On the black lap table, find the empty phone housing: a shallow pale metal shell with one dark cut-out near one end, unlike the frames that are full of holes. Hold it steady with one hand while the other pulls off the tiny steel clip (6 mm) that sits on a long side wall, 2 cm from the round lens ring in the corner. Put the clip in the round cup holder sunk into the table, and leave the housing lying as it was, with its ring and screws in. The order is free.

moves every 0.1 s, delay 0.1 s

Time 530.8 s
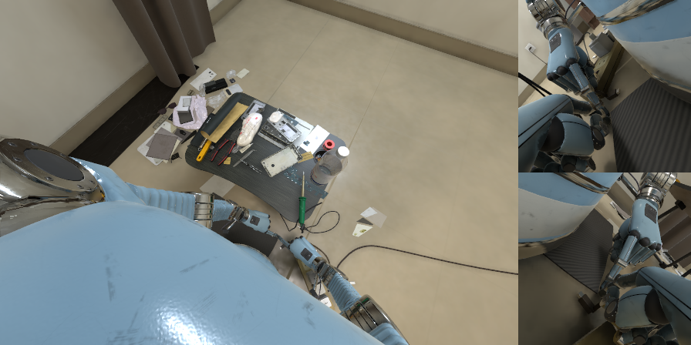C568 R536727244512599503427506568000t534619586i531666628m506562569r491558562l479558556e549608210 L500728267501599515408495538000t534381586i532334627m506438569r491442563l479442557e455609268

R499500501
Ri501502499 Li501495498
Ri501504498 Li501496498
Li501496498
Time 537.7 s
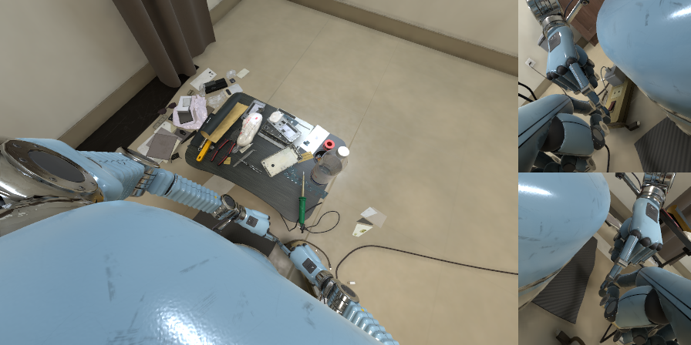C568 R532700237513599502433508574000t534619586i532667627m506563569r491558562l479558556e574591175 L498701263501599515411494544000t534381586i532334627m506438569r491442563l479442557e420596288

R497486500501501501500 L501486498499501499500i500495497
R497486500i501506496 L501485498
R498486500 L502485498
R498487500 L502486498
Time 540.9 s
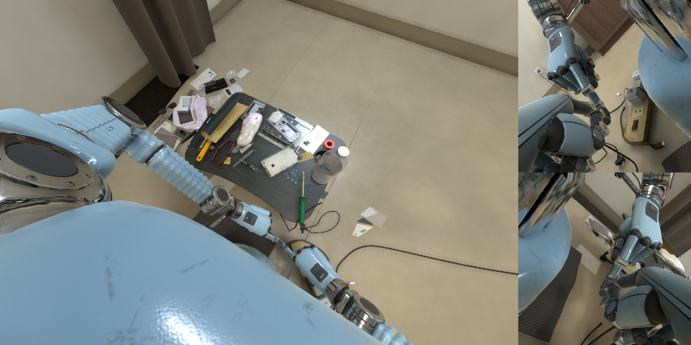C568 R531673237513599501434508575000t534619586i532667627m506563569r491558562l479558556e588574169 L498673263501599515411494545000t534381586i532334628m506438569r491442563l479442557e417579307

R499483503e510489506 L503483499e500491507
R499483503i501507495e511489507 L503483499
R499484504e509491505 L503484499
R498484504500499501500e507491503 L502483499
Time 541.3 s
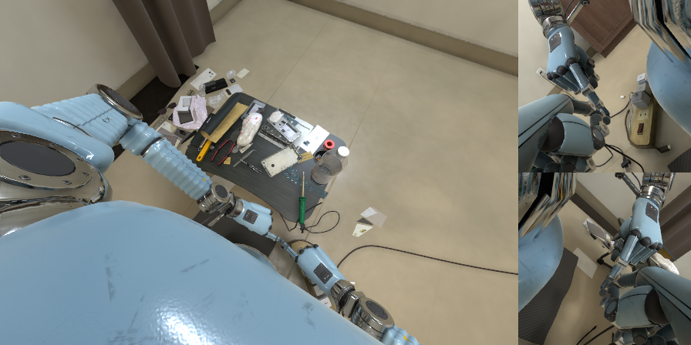C568 R531666237513599502433507574000t534619586i531666627m506563569r491558562l479558556e592569171 L498666263501599515411494545000t534381586i531334627m506438569r491442563l479442557e416575311

R499483505i502508495e506491503 L503483500i502491494
R500483505e507490504 L503483500499499499500
R500484505 L503484500
R500484506 L503483500
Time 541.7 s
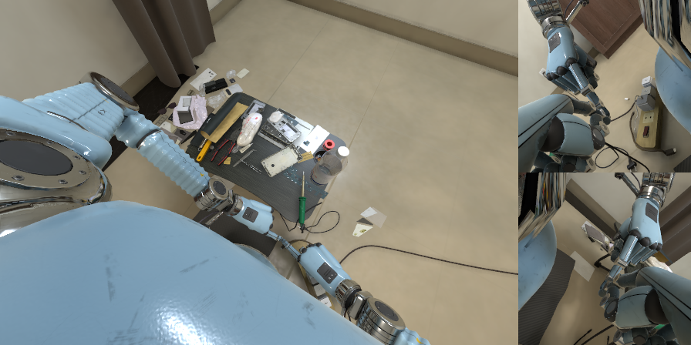C568 R532659239513599501433508574000t534619586i532666627m506563569r491558562l479558556e595564172 L498660264501599515411495544000t534381586i532334627m506438569r491442563l479442557e416571314

R499484506501499501500 L504483501
R500484507i501509494 L504484501499499499500i502490494
R501485507500499501500 L504484502
R501485508 L505484502499499499500
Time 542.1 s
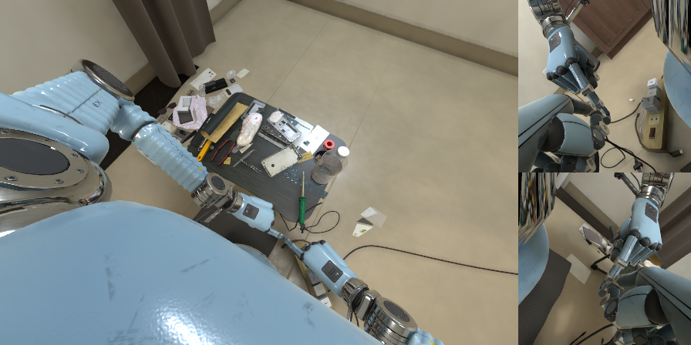C568 R533653240513599502432507573000t534619586i532666628m506563569r491558562l479558556e598560174 L499654266501599515410495543000t534381586i532334628m506438569r491442563l479442557e416566316

R501486509501499500500 L505485503i501490493
R501488508501498500500 L504487502500499499500i501489492
R500489508i501510493 L504489502
R500491507 L504491502499499499500
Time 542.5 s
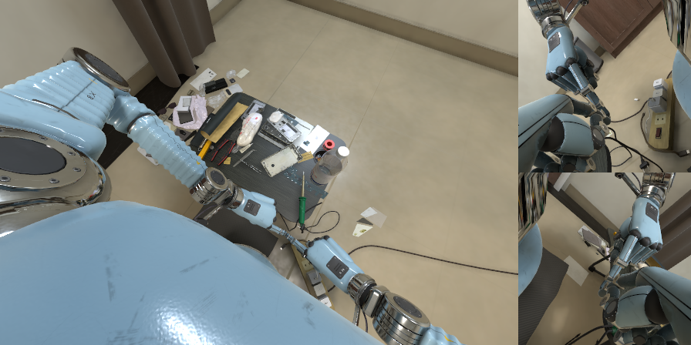C568 R534648243513599502430508571000t534619586i532666628m506563569r491558562l479558556e601555178 L500649268501599515409494542000t534381586i531334628m506438569r491442563l479442557e416563318

R499493506 L504492501
R499495505501499501500 L504493500
R499496504i501511493 L503495499i502490492
hold
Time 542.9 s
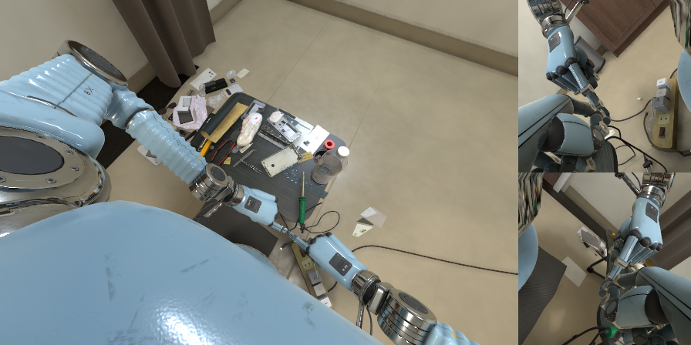C568 R535646245513599502430507571000t534619586i531666627m506563569r491558562l479558556e603553180 L501646269500599515409494541000t534381586i531334628m506438569r491442563l479442557e416561319

R497498502500500501500i502511493 L502498498
hold
Li502490493
R497498503i502510492 L503497498
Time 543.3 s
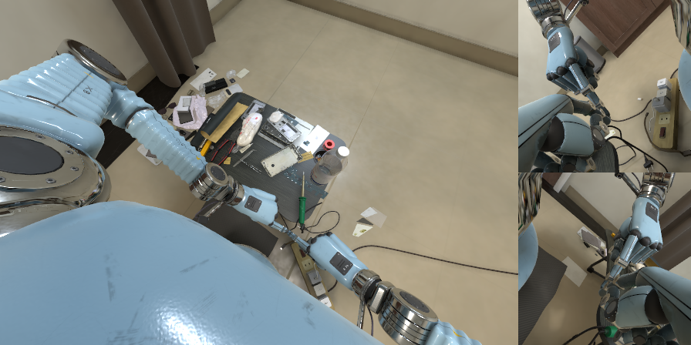C568 R535646245513599502430508571000t534619586i532667627m506563569r491558562l479558556e603553181 L501646269501599515409494541000t534381586i532335627m506438569r491442563l479442557e416560319

R498496504 L503496499i502488493
R498495505 L503495500
R498493506 L503493501i502489493
R499491508 L504491503i502489492
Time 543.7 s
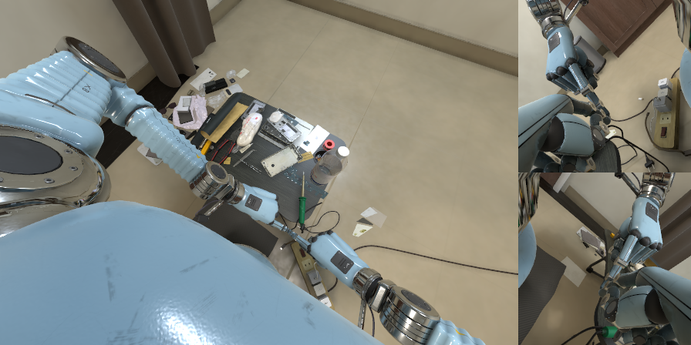C568 R536645246513599502430508571000t534619586i532666627m506563569r491558562l479558556e603552181 L501645270501599515409494541000t534381586i532334628m506438569r491442563l479442557e416559320

R500490509501499501500 L504489505499500499500
R500488511i501511493 L504488506
R500487512 L505486507499499499500
R500486513 L505486507
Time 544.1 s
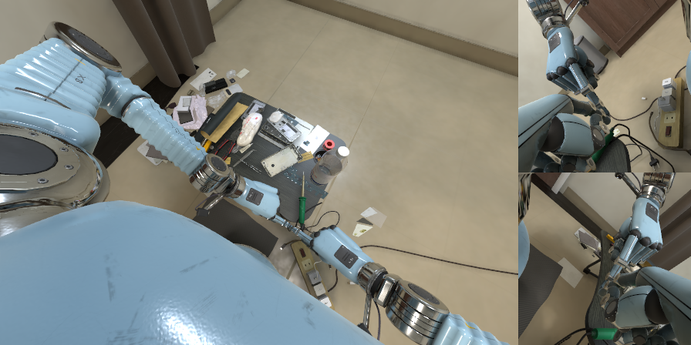C568 R537641250513599502429508570000t534619586i532667627m506563569r491558562l479558556e605549184 L502641274500599515409494540000t534381586i532334627m506438569r491442563l479442557e416555322

R500485513501499501500 L506485507i502488492
R500485513 L505485507
R500485514 L505485508500500499500
R501485514500499501500 L506485508
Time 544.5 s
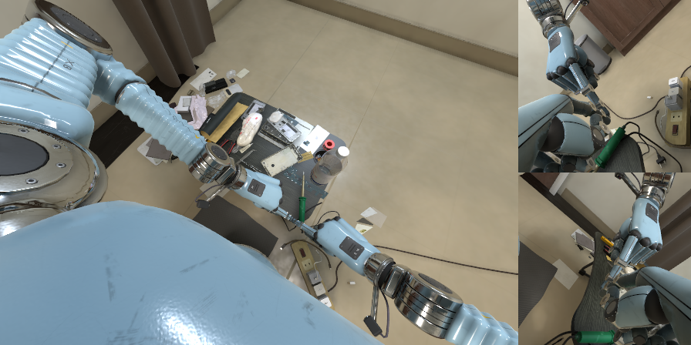C568 R538635254513599502429507570000t534619586i532666628m506563569r491558562l479558556e607545188 L503636278500599515408494540000t534381586i532333627m506438569r491442563l479442557e416549323

R501485514 L506485507499499499500
R500486513501499501500 L505485507
R500486513i502512492 L505485508
R500485514 L506485508499500499500
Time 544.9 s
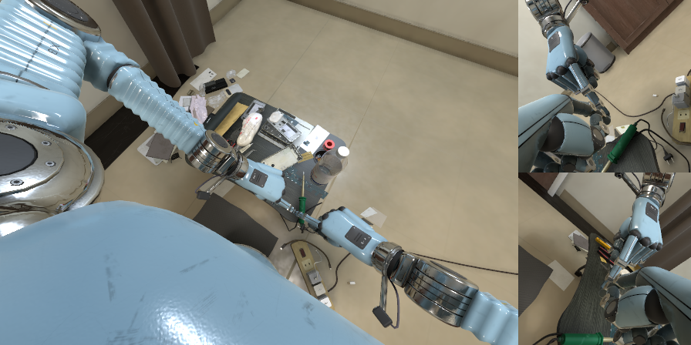C568 R540630259513599502428508569000t534619586i531666628m506563569r491558562l479558556e609540193 L504630283500599515408494538000t534381586i532333627m506438569r491442563l479442557e416543325

R500485514501499501500 L506485508i502488491
R500485513i502512491 L506485507499500499500
R500486513 L505485508
R501486514 L505485508499500499500
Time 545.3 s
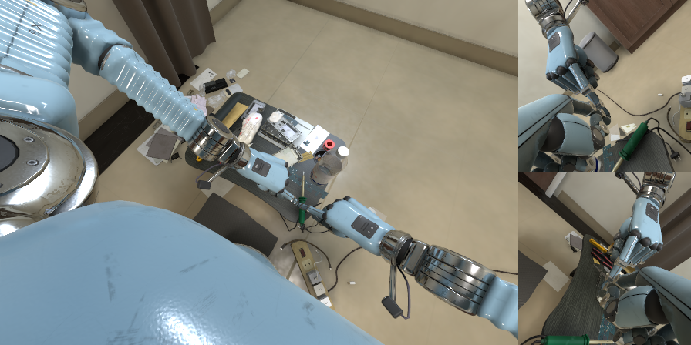C568 R541624264513599503427508568000t534619586i532666628m506563569r491558562l479558556e610536196 L506625288500599515408494538000t534381586i532334627m506438569r491442563l479442557e417537326

R501486514500499501500 L506486508
R501486514 L506486508499499499500
R501486514501499501500i502513491 L506486509i503487491
R501486514 L506486509
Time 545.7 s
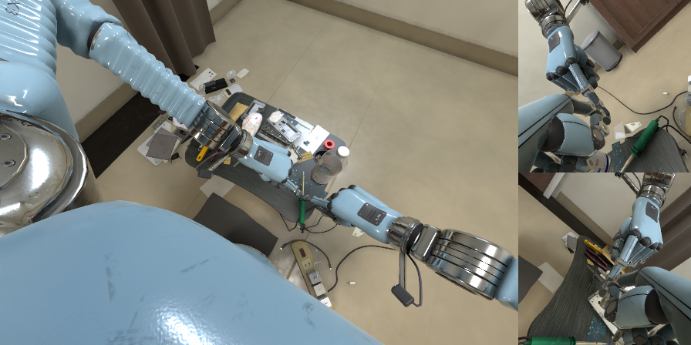C568 R543619270513599502427508568000t534619586i532666627m506563569r491558562l479558556e610531200 L507620292499599515407494536000t534381586i532334627m506438569r491442563l479442557e417530326

R502487515501499501500 L507486509
R502487515 L507487509499500499500
R502487515e500487513 L507487509i502486490
R502487516501499501500e500488513 L507487509
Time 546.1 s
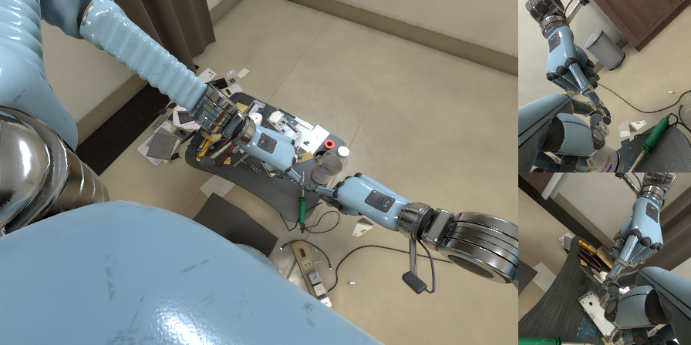C568 R545615275513599502426508567000t534619586i532666627m506563569r491558562l479558556e610527204 L509615298499599515407494536000t534381586i532334627m506438569r491442563l479442557e418524327

R502488516e500489512 L508487510500499499500
R502489516e500491511 L508488510
R503489516e499491511 L508489510
R503489516501499501500e499491511 L509489510499500498500
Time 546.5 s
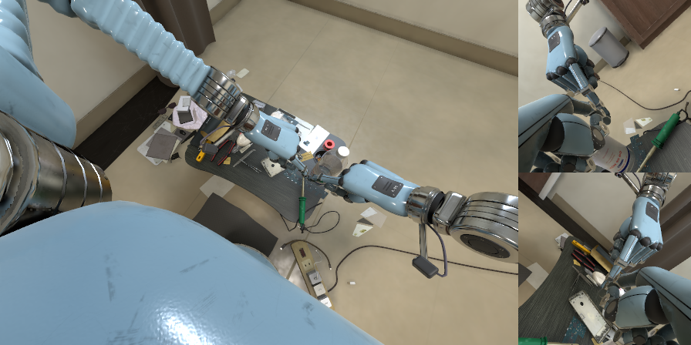C568 R547610281512599503426508566000t534619586i532666627m506563569r491558562l479558556e610521208 L511611303499599516406493534000t534381586i532334627m506438569r491442563l479442557e420518327

R503489516i502514491 L509489511
R504491517 L509491511i502485489
R505491517501499501500i502514490 L510491511499500499500
R504492517i502515489 L510491511
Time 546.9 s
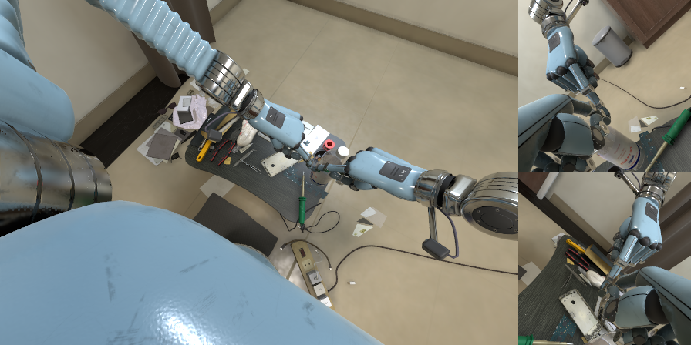C568 R550607287512599503425507566000t534619586i532666628m506563569r491558562l479558556e610518213 L514608309499599515406494534000t534381586i532334628m506438569r491442563l479442557e424512328

R504493517i502515489 L511492512
R505494516 L511493511
R504495515i502515487 L510494509i503484489
R503496513501499500500 L509495507499499499500
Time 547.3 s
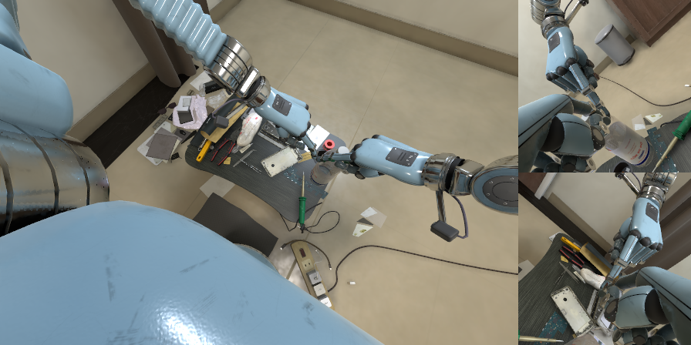C568 R553605294512599503424508565000t534619586i532667628m506563569r491558562l479558556e610517216 L517606315499599515406494534000t534381586i531334628m506438569r491442563l479442557e431505328

R502497511i502515488 L508496505i503484488
R501497509501500501500i502515489 L507496504500500498500
R499497507i502514490 L506496502
R498497505i503514490 L505497500
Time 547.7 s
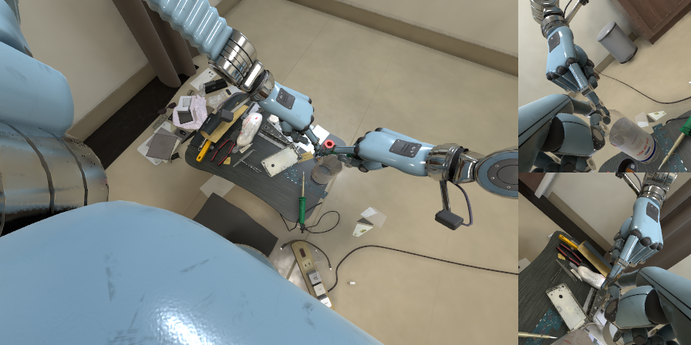C568 R556605297513599503424508564000t534619586i531667627m506563569r491558562l479558556e610518217 L519605319499599515406494533000t534381586i532333627m506438569r491442563l479442557e434503329

R497498503
hold
hold
R497498504 L504497498
R498498505 L505497500
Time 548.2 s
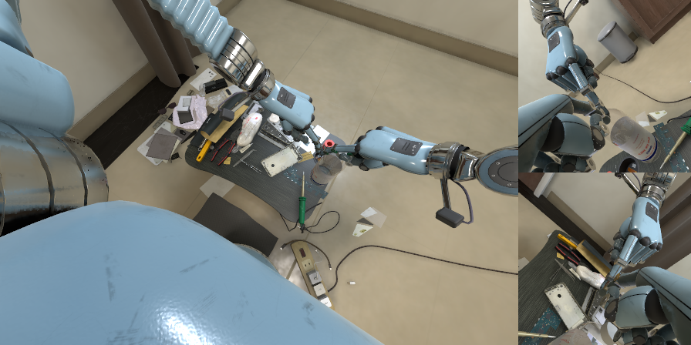C568 R556605298513599503424508565000t534619586i532667627m506563569r491558562l479558556e610519217 L519605319499599516406494533000t534381586i532333627m506438569r491442563l479442557e434503329

R499498507 L506497502
R500497509 L507496503499500499500i502485489
R502497511501499501500i502514490 L509496505
R503498512 L510497507
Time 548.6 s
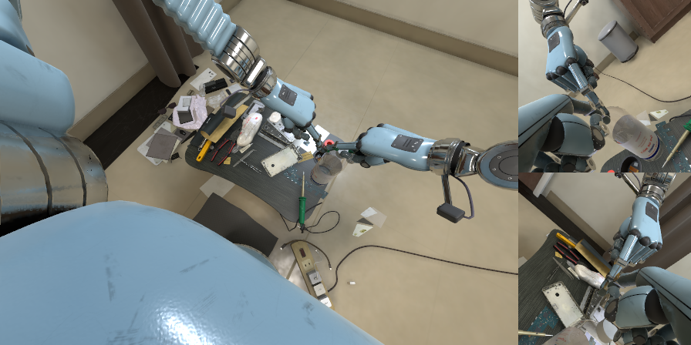C568 R557605300513599503424508564000t534619586i532667627m506563569r491558562l479558556e610520218 L520605321499599515406494532000t534381586i532333627m506438569r491442563l479442557e436502329

R504498514 L511497509499500498500i503485490
R505497515i502514490e499503509 L512497509499499498500
R506498516501499501500e499504510 L513497509
R506498516e499504508 L514497510i503485488e512501502
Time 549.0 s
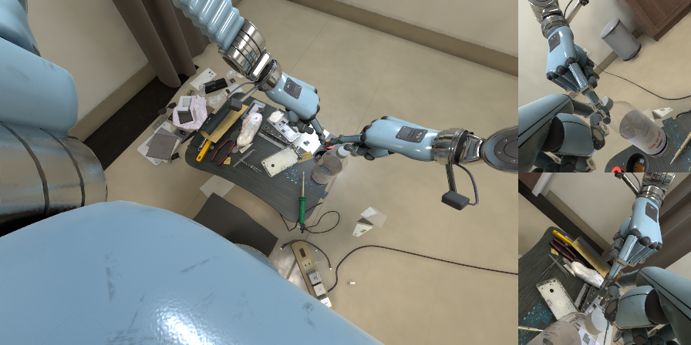C568 R561605305512599503423508564000t534619586i532667627m506563569r491558562l479558556e609522221 L523605326499599515405494532000t534381586i532332628m506438569r491442563l479442557e441501330

R506499516e499507509 L514498510499500499500i502486489
R506499515 L514498509i502485488
R507501515500499501500 L514500509i502486488
R507500515 L515499509500500498500i503485487
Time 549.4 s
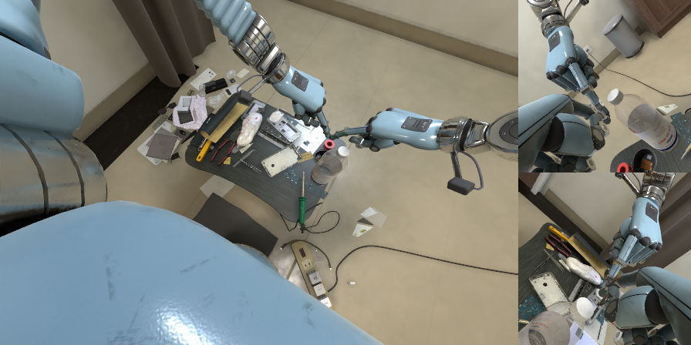C568 R565605311512599503423508563000t534619586i532667627m506563569r491558562l479558556e609524224 L528605332498599515405493531000t534381586i532332628m506438569r491442563l479442557e448500330

R507501514 L515501508i503485487e507509503
R507503513 L515502507499499498500i503485487
R507504513 L515503507i502487489
R507506512501499501500 L515505506
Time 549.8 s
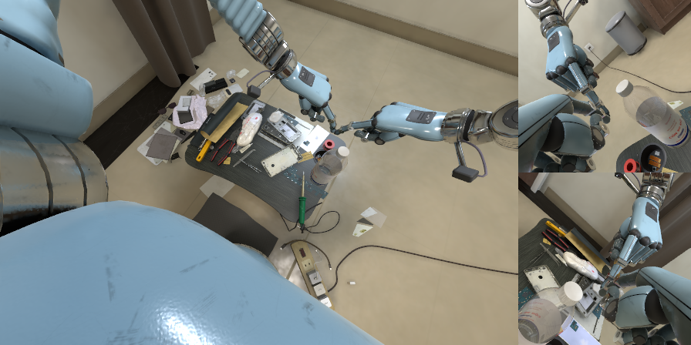C568 R570606316512599503422508562000t534619586i532667627m506563569r491558562l479558556e608528228 L532607337498599515405494530000t534381586i532332626m506438569r491442563l479442557e452503331

R506508510 L514507505i502487490e509512503
R505510509i501513491 L513509504e507516504
R505510508i502513491 L513510503
R504512507 L512511502i502488491
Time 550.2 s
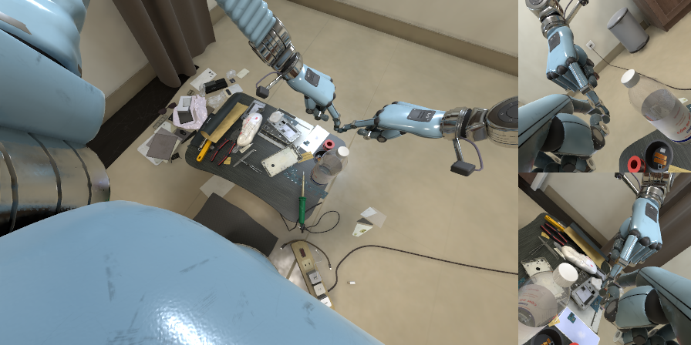C568 R577605318512599503422508562000t534619586i532668626m506563569r491558562l479558556e609527229 L539605339498599515405494530000t534381586i532333625m506438569r491442563l479442557e459502331

R503512506 L511511500
R501513505 L510513499
R501514504 L509514499i502487491
R500514504e497509506 L508513499
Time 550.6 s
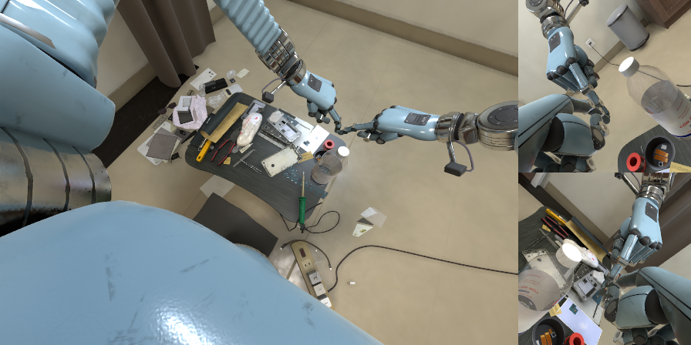C568 R578617322512599503422508562000t534619586i532669626m506563569r491558562l479558556e606538233 L540617342498599515405494530000t534381586i532333625m506438569r491442563l479442557e461513333

R499514503e497508506 L507514498i502486491
R498514502 L507514497
R497513502 L506512496
R497511502 L506510497i503487492
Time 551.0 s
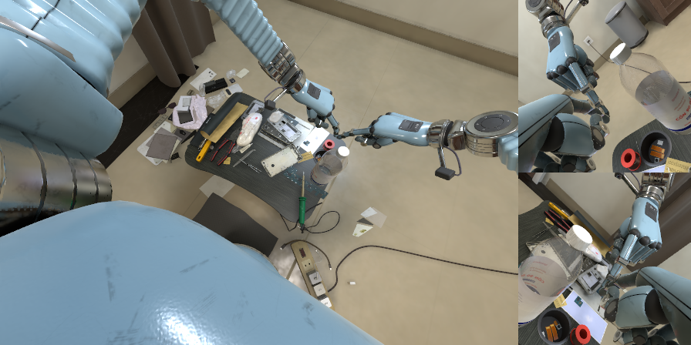C568 R580624322512599503422508562000t534619586i532668627m506563569r491558562l479558556e605542235 L542624343498599515405494530000t534381586i532332625m506438569r491442563l479442557e463520334

R497509502i502511491 L505509496i503488492
R496507502 L505506496
R495505502i501511492 L504504496i502487490
R496503501 L504503497i502488491
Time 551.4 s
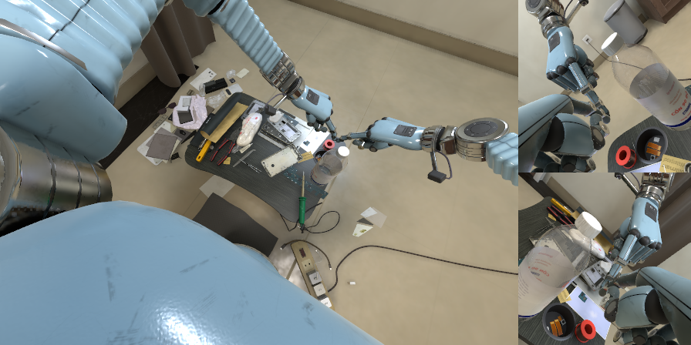C568 R581628322512599503422508562000t534619586i532667626m506563569r491558562l479558556e604545235 L542629343499599515405494530000t534381586i532332627m506438569r491442563l479442557e463524334

R496501502 Li502488492
Li502489492
R495498502i502511493
Li502492493
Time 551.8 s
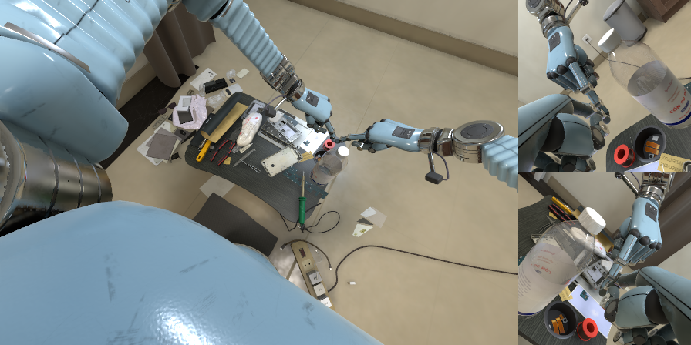C568 R581630322512599503422508562000t534619586i532667627m506563569r491558562l479558556e604546236 L543630343499599515405494530000t534381586i532331627m506438569r491442563l479442557e464525334

Li502489491
Ri502512491 Li502487490
L503498497i502487491
Ri501511491
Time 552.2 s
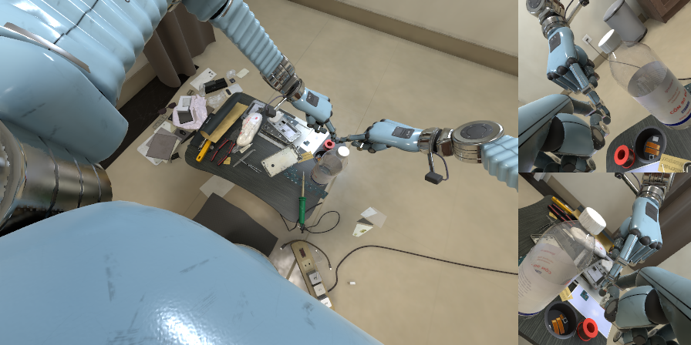C568 R581630322512599503422508562000t534619586i532668627m506563569r491558562l479558556e604546236 L543630343499599515405494530000t534381586i532333627m506438569r491442563l479442557e464526334

hold
R495500502i501512490 L504499497
R495502502i501510492 L504501497
R495503502 L503502496i502489492
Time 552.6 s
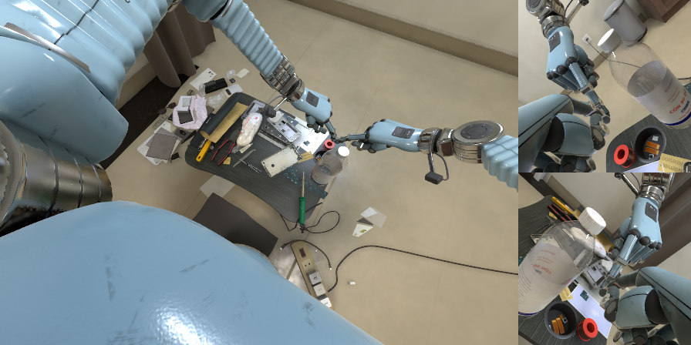C568 R581630322512599503422508562000t534619586i532668627m506563569r491558562l479558556e604546236 L543630343499599515405494530000t534381586i532332627m506438569r491442563l479442557e464526334

R496504501i502510493 L503503496
R496506501i502510493 L503505497i502490492
R496509501 L503508497
R496510501 L503509497i502491492
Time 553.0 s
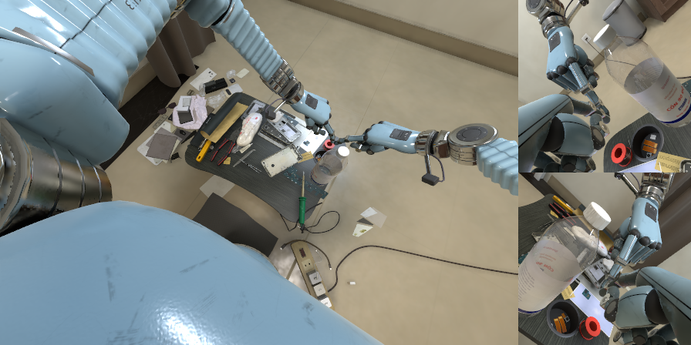C568 R581632322512599503422507562000t534619586i532667626m506563569r491558562l479558556e603548236 L543633342499599515405494530000t534381586i532332626m506438569r491442563l479442557e464528334

R496511501i501509494 L503510497
R496512501 L503512496i501491494
R496513501 L503513497i501491494
R496514501e494509505 L503513496
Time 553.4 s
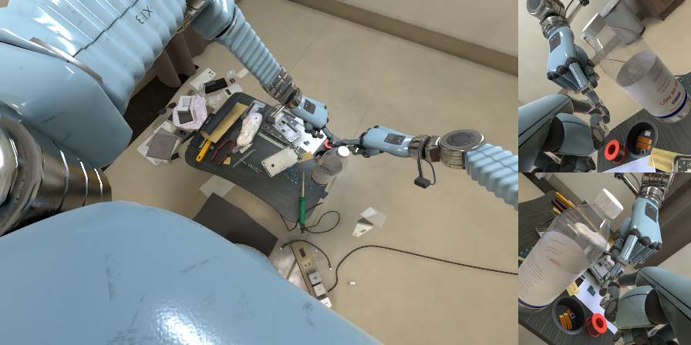C568 R581638322512599503422507562000t534619586i532668626m506563569r491558562l479558556e602552237 L543638342499599515405494530000t534381586i532332625m506438569r491442563l479442557e465533334

R496514501i501508495 L503513497
R496514501 L503513497i502492495
R496515500 L502514496i502490494
R497515500 L503514496i502491495
